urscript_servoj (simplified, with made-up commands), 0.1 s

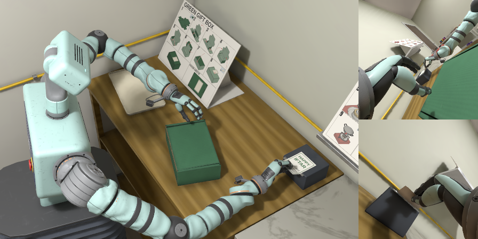R joints 50 32 -39 59 -93 -26 156, 749 -193 93, 88 20 -44, 43 9 90, 0, tips 13 35 104, 17 43 105, 3 44 105. L joints 62 71 -68 116 -22 -1 100, 510 94 144, 34 -55 -76, -41 64 -64, 53, tips 13 -6 105, 17 -72 105, 4 -72 105. Torso joints 228. Base. Camera 66 -1131 1372, 22 69 -69, 95 -32 -2
right: servoj([0.8740, 0.5520, -0.6726, 1.0308, -1.6209, -0.4534, 2.7159])
right: rq_move(255)
right: set_thumb([0.013, 0.035, 0.104])
right: set_index([0.017, 0.043, 0.105])
right: set_middle([0.003, 0.044, 0.105])
left: servoj([1.0745, 1.2428, -1.1797, 2.0192, -0.3920, -0.0235, 1.7496])
left: rq_move(88)
left: set_thumb([0.013, -0.006, 0.105])
left: set_index([0.017, -0.072, 0.105])
left: set_middle([0.004, -0.072, 0.105])
set_torso([0.228])
set_base([0.000, 0.000, 0.0000])

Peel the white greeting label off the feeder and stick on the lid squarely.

right: servoj([0.7676, 0.5785, -0.5139, 1.2719, -1.3447, -0.3269, 2.2662])
right: set_thumb([0.014, 0.044, 0.100])
right: set_index([0.017, 0.035, 0.102])
right: set_middle([0.003, 0.041, 0.103])
left: servoj([1.0741, 1.2400, -1.1797, 2.0136, -0.3930, -0.0198, 1.7487])
left: set_thumb([0.012, -0.006, 0.105])
set_base([0.000, 0.000, 0.0006])
